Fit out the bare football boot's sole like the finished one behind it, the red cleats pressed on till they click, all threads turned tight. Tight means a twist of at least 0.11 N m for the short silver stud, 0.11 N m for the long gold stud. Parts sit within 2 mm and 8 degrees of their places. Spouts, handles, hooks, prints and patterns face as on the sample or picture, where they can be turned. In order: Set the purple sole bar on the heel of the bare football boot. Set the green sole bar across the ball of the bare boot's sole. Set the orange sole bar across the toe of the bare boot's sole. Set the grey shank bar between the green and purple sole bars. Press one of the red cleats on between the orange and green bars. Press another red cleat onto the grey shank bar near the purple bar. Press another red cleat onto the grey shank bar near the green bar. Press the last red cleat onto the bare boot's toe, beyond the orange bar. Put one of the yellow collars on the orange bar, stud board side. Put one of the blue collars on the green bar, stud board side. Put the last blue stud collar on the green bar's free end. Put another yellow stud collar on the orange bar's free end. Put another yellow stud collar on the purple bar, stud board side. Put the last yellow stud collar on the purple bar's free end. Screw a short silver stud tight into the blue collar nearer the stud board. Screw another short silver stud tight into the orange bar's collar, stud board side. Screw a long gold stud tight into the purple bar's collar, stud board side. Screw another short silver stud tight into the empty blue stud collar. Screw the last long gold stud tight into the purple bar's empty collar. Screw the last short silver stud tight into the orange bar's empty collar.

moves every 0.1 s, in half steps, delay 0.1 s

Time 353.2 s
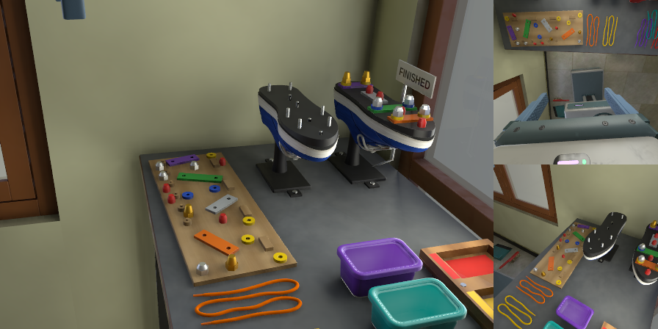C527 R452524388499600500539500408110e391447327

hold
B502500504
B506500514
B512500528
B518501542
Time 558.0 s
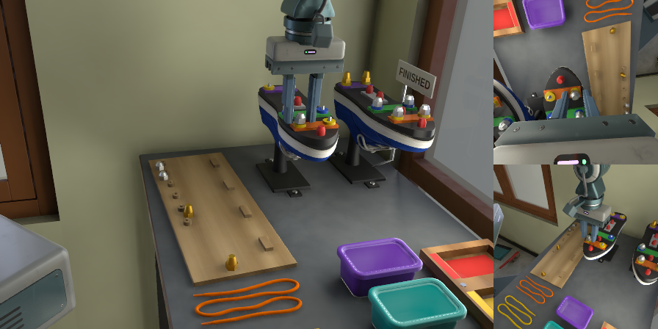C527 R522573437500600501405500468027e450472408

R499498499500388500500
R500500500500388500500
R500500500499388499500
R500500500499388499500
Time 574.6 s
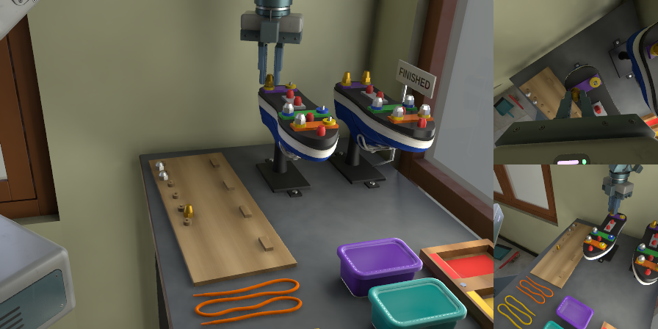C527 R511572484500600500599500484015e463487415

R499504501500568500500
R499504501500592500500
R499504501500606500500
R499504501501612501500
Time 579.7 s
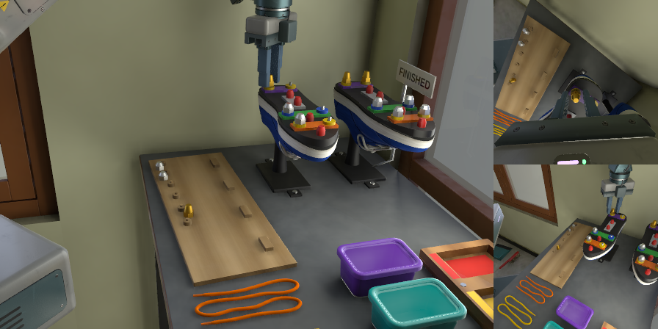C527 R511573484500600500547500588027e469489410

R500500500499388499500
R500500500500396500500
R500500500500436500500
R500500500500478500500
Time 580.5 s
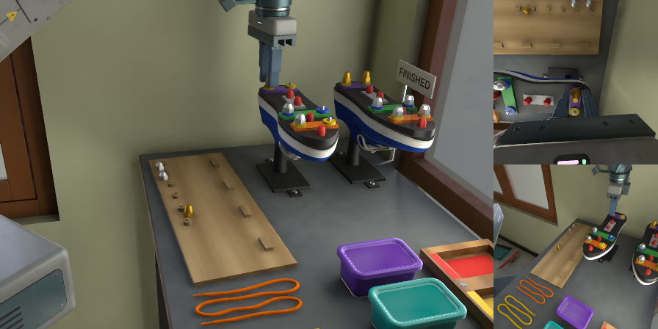C527 R511572484500600500458500591016e474491407

hold
hold
hold
R500500500500534500500
R500500500501570501500
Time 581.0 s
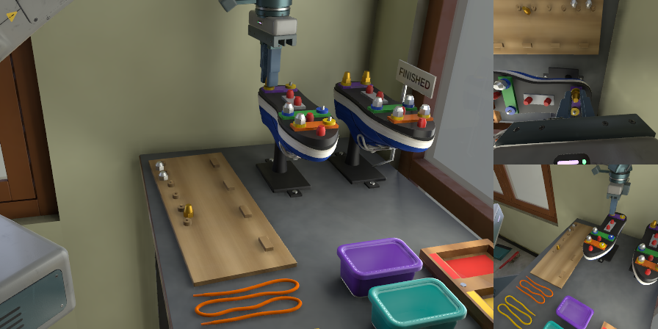C527 R511572484500600500461500592015e474491407

R500500500501592501500
R500500500500604500500
R500500500500610500500
R500500500501612499500
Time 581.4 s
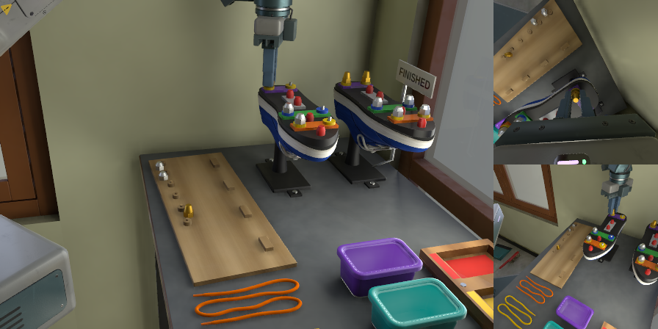C527 R511572484500600500530500595015e470489409

R500500500501612499500
R500500500501612501500
R499500499501612501500
R499500499500612500500
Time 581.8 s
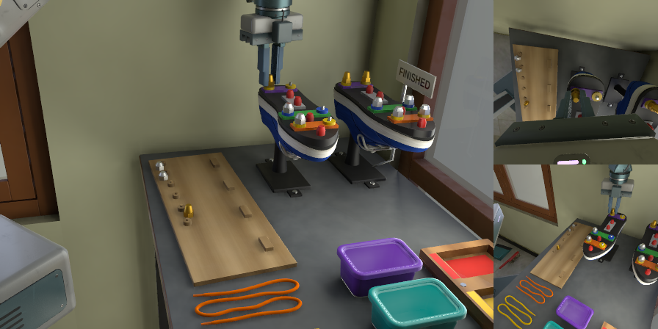C527 R511573484500600500591500542015e466488412

R499500499500612500500
R499500499500612500500
R499500499501612501500
R499500499501612501500
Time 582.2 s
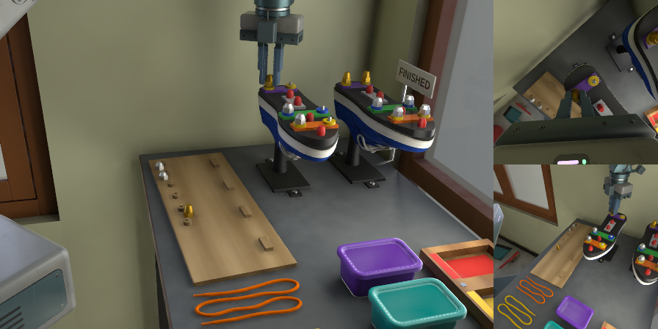C527 R511573484500600500592500461015e461487416

R499500499501612501500
R497500500500612500500
R497500500501612501500
R497500500501612501500
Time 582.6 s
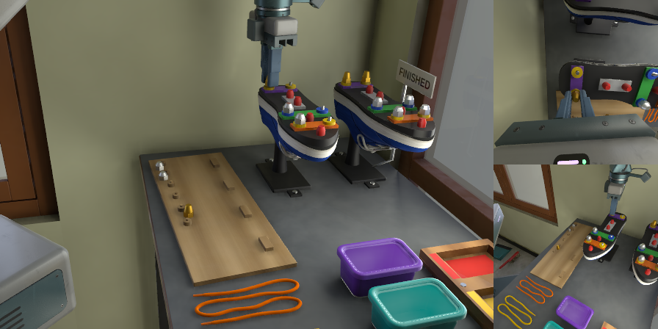C527 R511573484500600500533500406015e457487419

R497500500501612501500
R497500500501612501500
R497500500501612501500
R497500500501612501500
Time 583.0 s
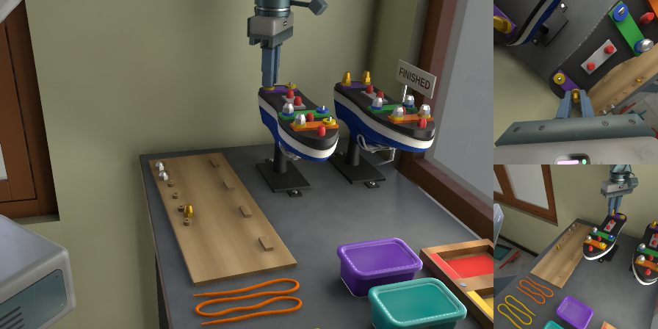C527 R511573484500600500452500412015e453488423

R497500500501612501500
R497500500501610501500
R496500501501604501500
R497500503500592500500
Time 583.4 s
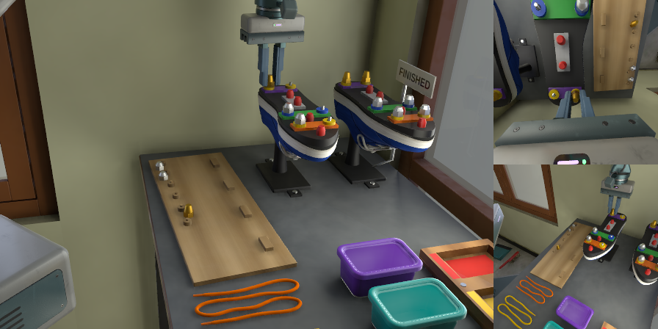C527 R511573484499600500403499475015e449490426

R499498501500556500500
R499498501500520500500
hold
hold
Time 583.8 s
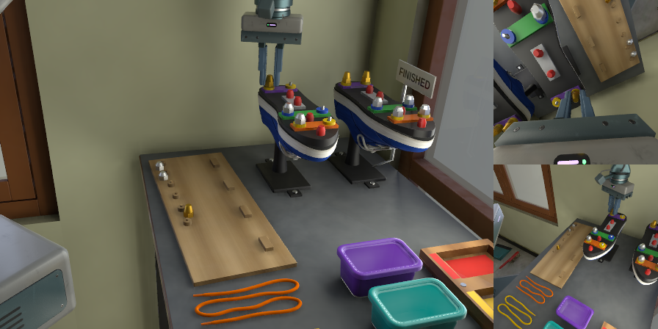C527 R511573484500600500401500510015e447491428

R499498501500472500512
R499498501500442500500
R499500501500416500500
R501500499500398500500
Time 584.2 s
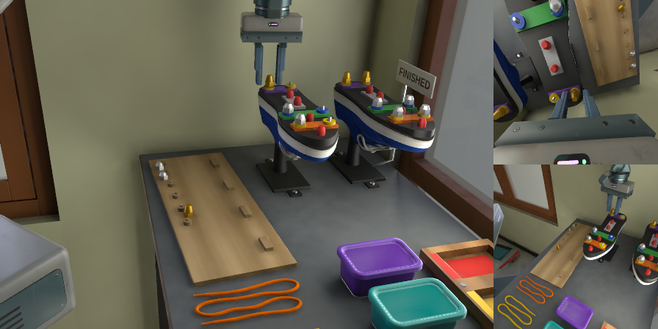C527 R511573484500600500402500482027e448490427

R501500499500388500500
R501500499499388499500
R500500500499388499500
R500500500500388500500
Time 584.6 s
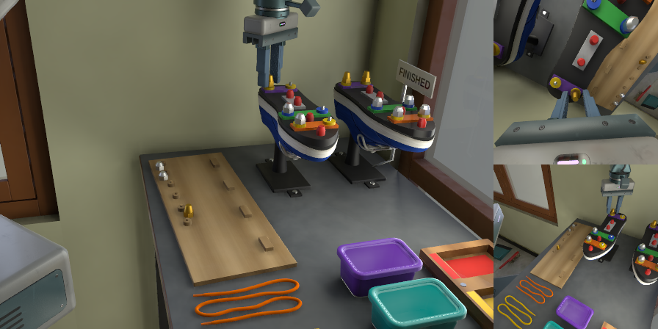C527 R511573484500600500445500416027e452489424

R501500499500388500500
R501500499499388499500
R500500500499388499500
R499500501499388501500
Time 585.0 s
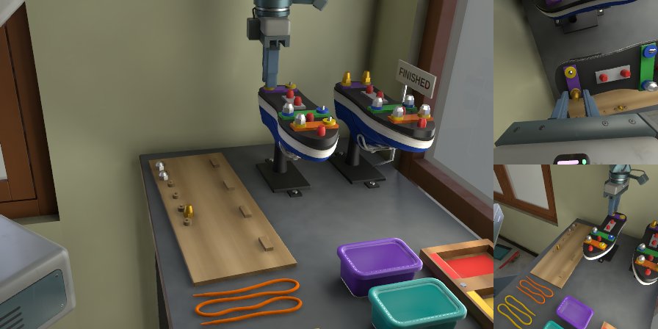C527 R511573484500600500526500403027e456487420

R500500500499388501500
R500500500499388499500
R499500499499388499500
R499500499500388500500
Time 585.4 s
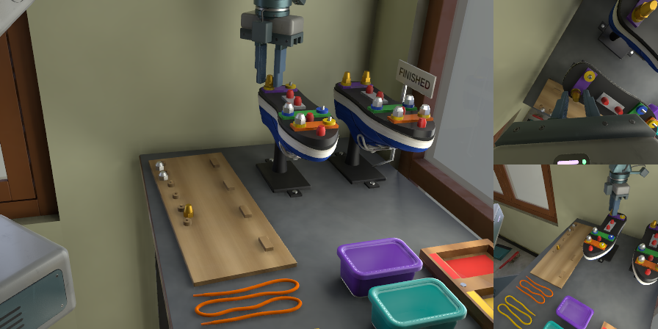C527 R511573484500600500589500454027e460487417

R501500499500388500500
R501500499499388499500
R500500500499388499500
R499500501499388499500
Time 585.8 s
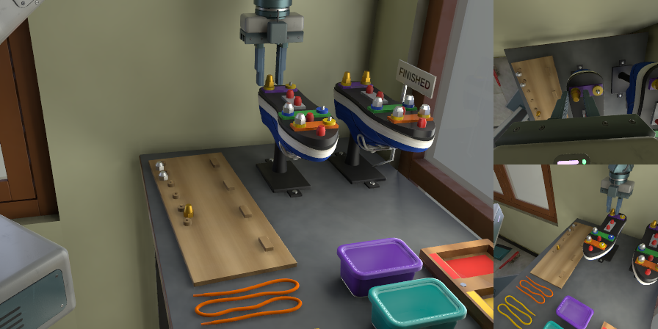C527 R511573484500600500594500535027e464487413

R500500500499388501500
R500500500499388501500
R500502500500388500500
R500500500499390499500
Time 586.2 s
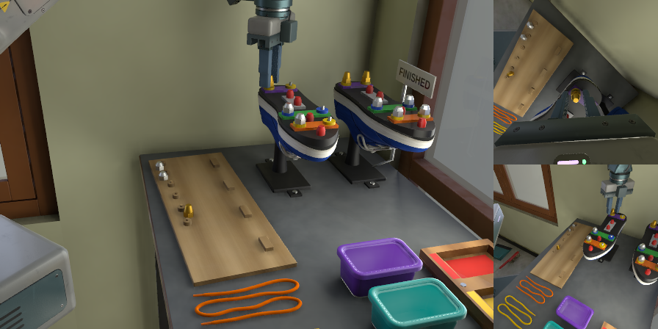C527 R511573484499600500537500593027e469489410

R500500500499390499500
R500500500500398500500
R501500499500436500500
R500498500500476500500
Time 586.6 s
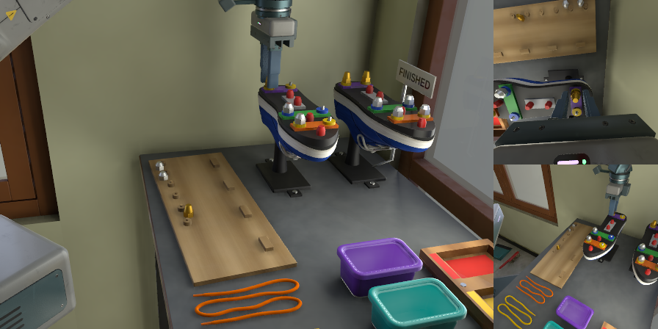C527 R511573484499600500463500593027e473491408

hold
R500500500500500500473
hold
hold
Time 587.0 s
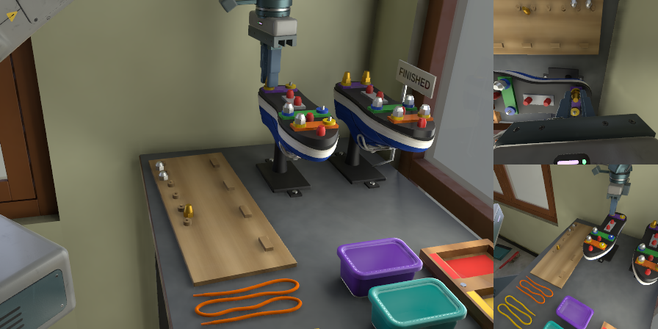C527 R511573484500600500458500591016e474491407

hold
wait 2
R500500500500534500500
R500500500501570501500
R500500500503592500500
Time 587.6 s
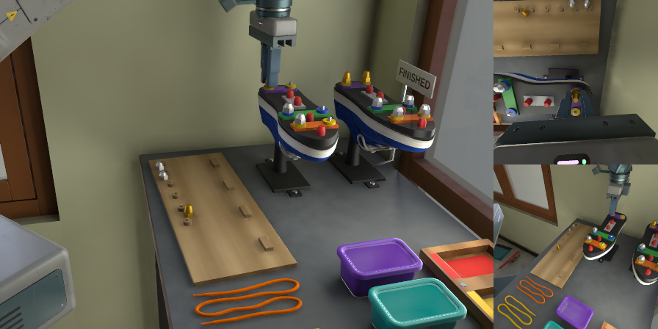C527 R511573484500600500467500594015e473491408

R500500500501604499500
R500500500500610500500
R500500500500612500500
R500500500500612500500
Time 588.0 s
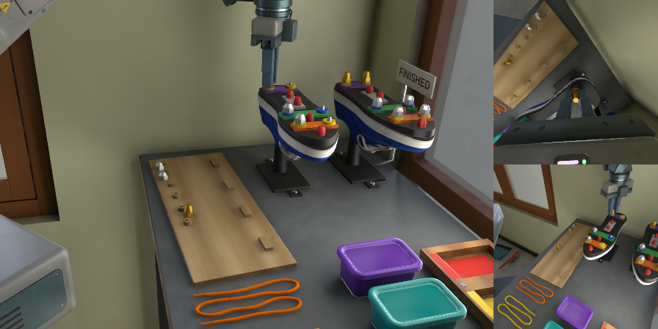C527 R511573484500600500540500592015e469489410

R500500500501612501500
R500500500503612500500
R499500499501612499500
R499500499500612500500
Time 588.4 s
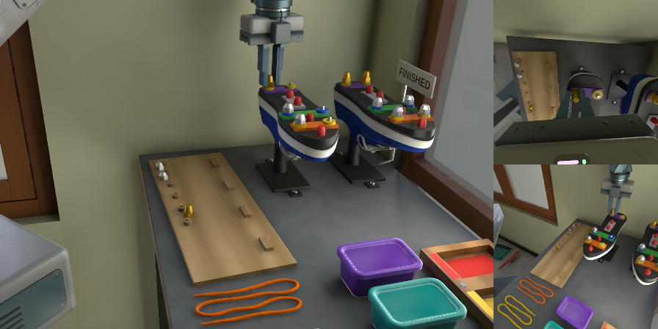C527 R511573484500600501595500532015e465487413

R499500499500612500500
R499500499501612501500
R499500499501612501500
R497500500501612501500
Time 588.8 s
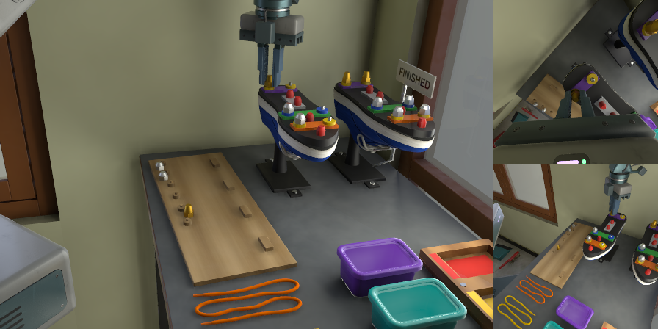C527 R511573484500600500587500451015e460487417

R497500500501612501500
R497500500501612501500
R497500500501612501500
R497500500501612501500
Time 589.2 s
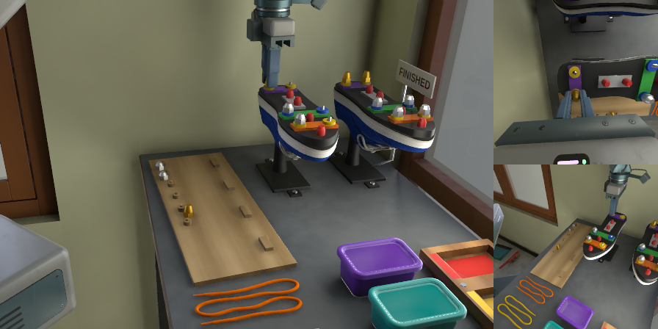C527 R511573484500600500522500403015e456487420

R497500500501612501500
R497500500501612501500
R497500500501612501500
R497500500501612501500
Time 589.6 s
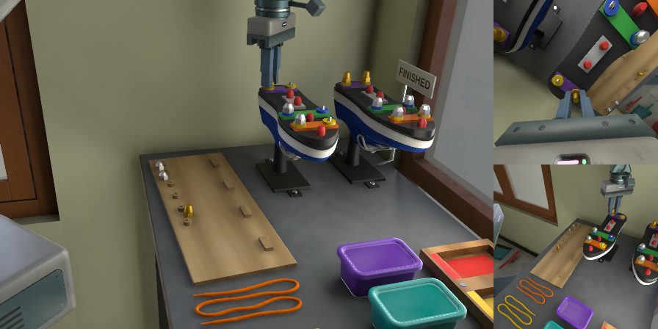C527 R511573484500600500443500418015e452489424

R497500500501610501500
R497500500501604501500
R497500500500590500500
R497500500500554500500
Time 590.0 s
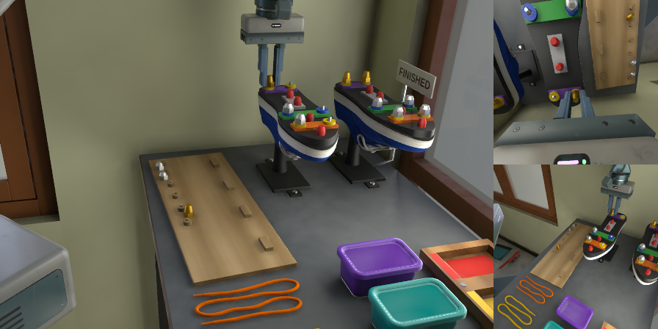C527 R511573484499600500401499485015e448490427

hold
hold
hold
R499500501500472500512
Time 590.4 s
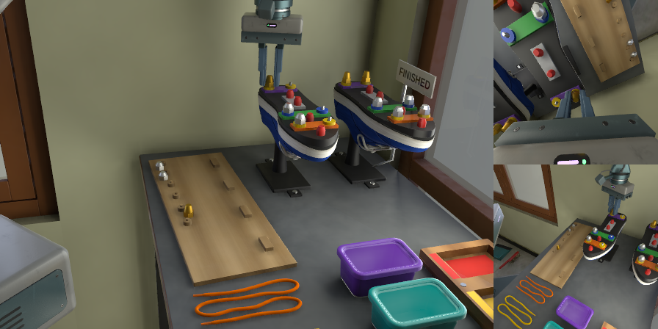C527 R511573484500600500400500509015e447491428

R499500501500442500500
R500498500500416500500
R501500499500398500500
R501500499500390500500
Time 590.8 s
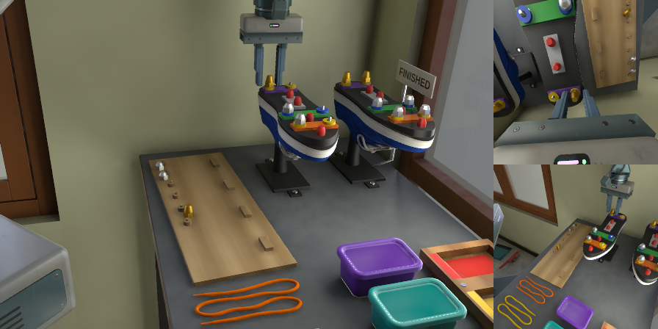C527 R511573484500600500404500472027e449490427

R499500499499388499500
R500500500499388499500
R500500500500388500500
R501500499500388500500
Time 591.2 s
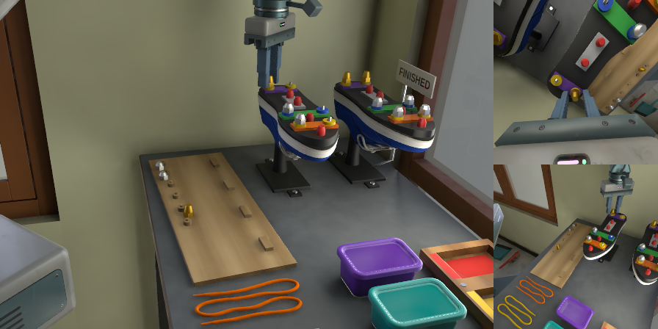C527 R511573484500600500456500410027e452488423

R501500499499388499500
R500500500499388499500
R500500500497388500500
R500500500497388500500
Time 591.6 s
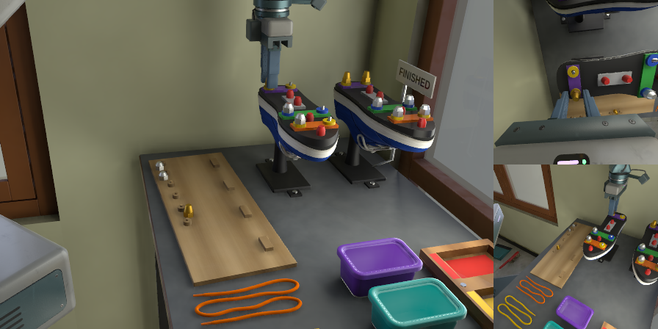C527 R511573484500600500537500407027e457487420

R500500500500388500500
R500500500500388500500
R501500499500388500500
R500500500499388499500
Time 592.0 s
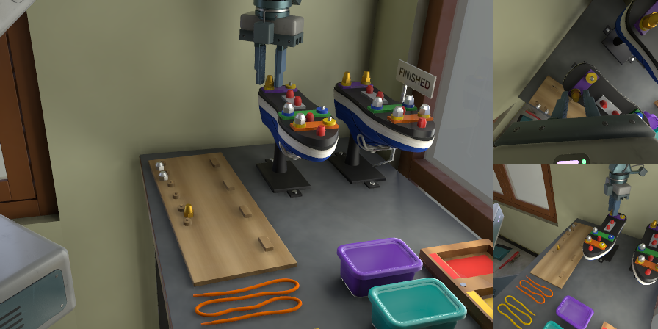C527 R511573484500600500594500465027e461487416

R500500500499388499500
R497500500499388499500
R500500500499388501500
R500500500499388501500
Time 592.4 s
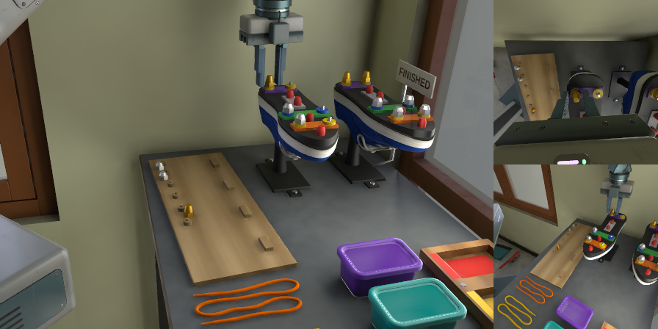C527 R511573484500600501589499546027e465487413

R500502500499390499500
R500500500499388499500
R500498500500388500500
R501500499500390500500
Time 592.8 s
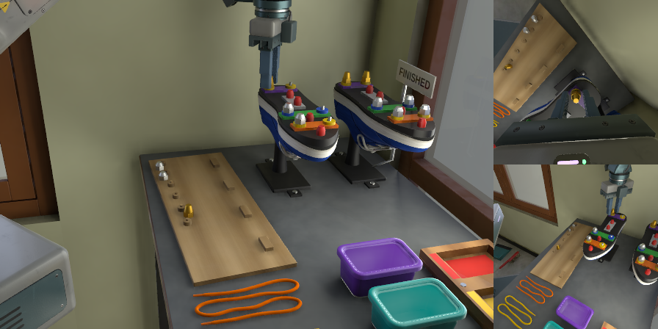C527 R511573484500600500526500597027e470489410

R499502499500398500500
R500500500500436500500
R500500500500476500500
hold
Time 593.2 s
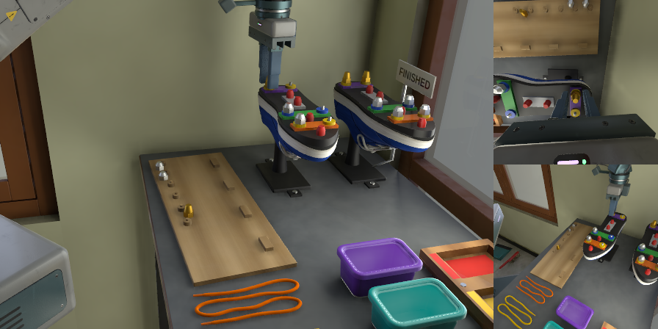C527 R511573484499600500459499591027e474491407

R500500500500500500473
hold
hold
hold
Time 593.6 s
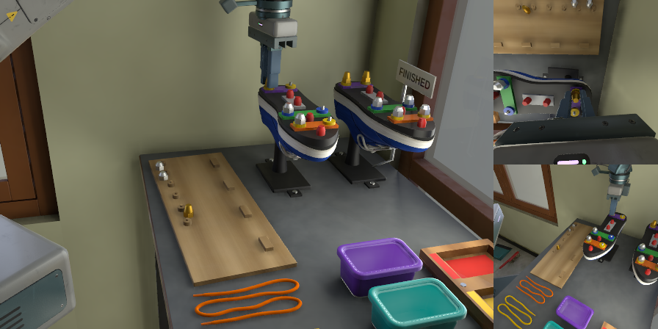C527 R511573484499600500457499590015e474491407

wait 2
R500500500500534500500
R500500500500570500500
R500500500500592500500
R500498500500604500500
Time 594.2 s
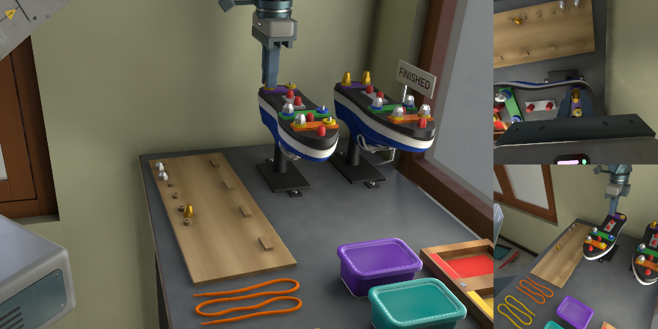C527 R511573484499600500481500598015e472490408

R500498500500610500500
R500498500501612499500
R500498500503612500500
R500498500503612500500
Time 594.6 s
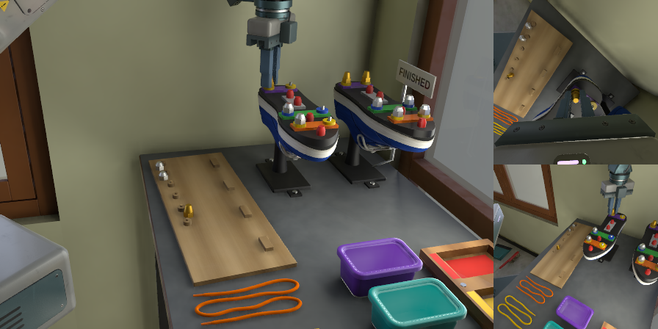C527 R511573484500600500557500582015e468489411

R500498500500612500500
R499498499500612500500
R499498499500612500500
R499498499501612501500
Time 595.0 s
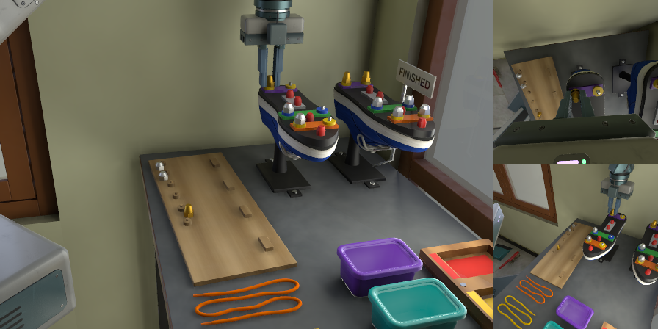C527 R511573484500600500599500513015e463487414

R499498499501612501500
R499498499500612500500
R499498499500612500500
R497498500500612500500
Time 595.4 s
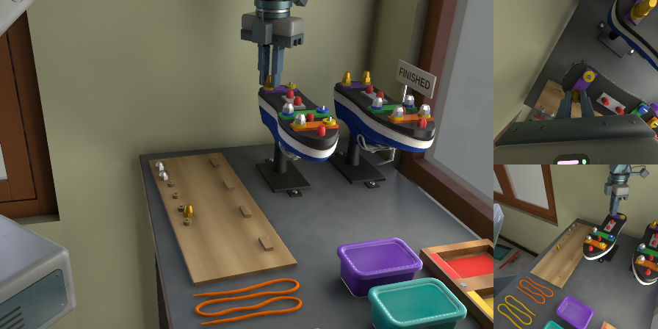C527 R511573484500600500576500435015e459487418

R497498500501612501500
R497498500501612501500
R497498500501612501500
R497498500500612500500
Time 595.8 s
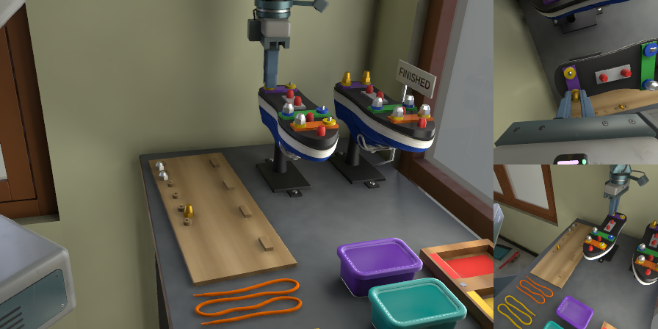C527 R511573484500600500503500400015e455488421

R497498500500612500500
R497498500501608499500
R497498500501590499500
R497498500501570501500
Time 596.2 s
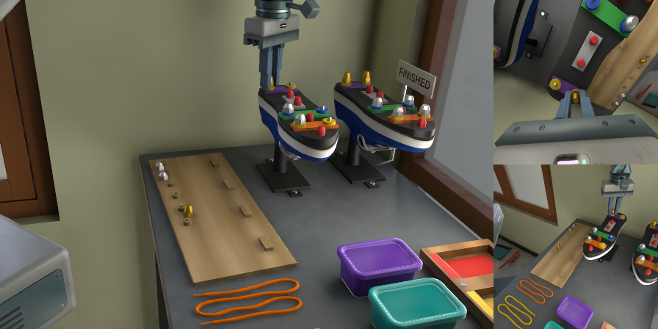C527 R511573484500600499429499430015e451489425

R497498500501558501500
R497498500500554500500
R497498500500552500500
R497498500501552501500
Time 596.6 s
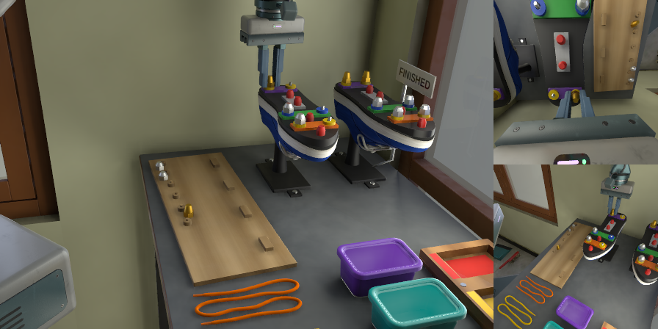C527 R511574484500600500404500471015e449490427

R499498501501548501500
R499498501500540500500
R499498501500524500500
hold
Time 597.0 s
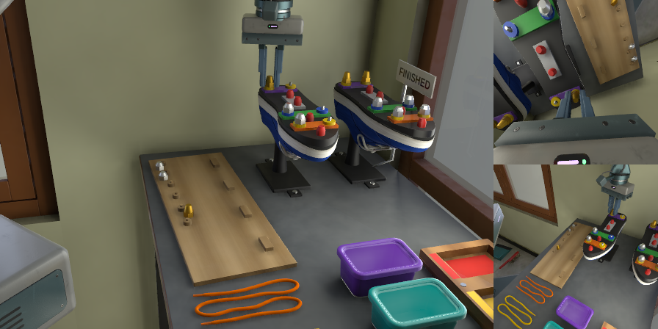C527 R511574484499600500400499505015e447491428

hold
R499498501500500500512
hold
hold
